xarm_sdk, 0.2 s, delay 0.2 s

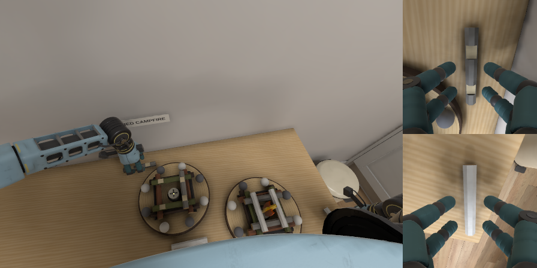R 115 -488 804, 0 0 -100, 27 -96 0, 34, tips 19 -25 131, 19 25 131, -19 25 131, -19 -25 131. L 458 172 804, 0 0 -100, 100 4 0, 34, tips 18 25 131, 19 -25 131, -19 -25 131, -19 25 131. Base. Camera 121 -15 1463, 54 -11 -84, -19 -98 0
right.set_servo_cartesian([114.9, -487.6, 804.5, -180.0, -0.1, 15.4])
right.set_gripper_position(259)
right.move_thumb(18.7, -25.2, 130.9)
right.move_index(18.6, 25.0, 131.3)
right.move_middle(-18.6, 25.1, 130.8)
right.move_ring(-18.6, -24.8, 131.0)
left.set_servo_cartesian([457.6, 171.7, 804.4, 179.9, -0.2, 92.5])
left.set_gripper_position(256)
left.move_thumb(18.2, 24.7, 131.4)
left.move_index(18.6, -25.1, 131.2)
left.move_middle(-18.6, -25.1, 131.1)
left.move_ring(-18.6, 24.6, 131.5)
base.move(0.0, 0.0, 0.0)

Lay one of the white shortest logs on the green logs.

right.set_servo_cartesian([114.9, -487.4, 804.1, -180.0, -0.1, 15.4])
right.set_gripper_position(261)
right.move_thumb(18.7, -25.1, 130.9)
right.move_index(18.6, 25.6, 131.4)
right.move_middle(-18.6, 26.1, 130.7)
right.move_ring(-18.6, -25.8, 131.0)
left.set_servo_cartesian([457.5, 171.3, 791.7, 179.9, -0.3, 92.5])
left.set_gripper_position(174)
left.move_thumb(18.2, 18.7, 131.4)
left.move_index(18.6, -20.1, 131.2)
left.move_middle(-18.6, -20.1, 131.1)
left.move_ring(-18.6, 18.6, 131.5)
base.move(-0.2, -0.1, 0.0)
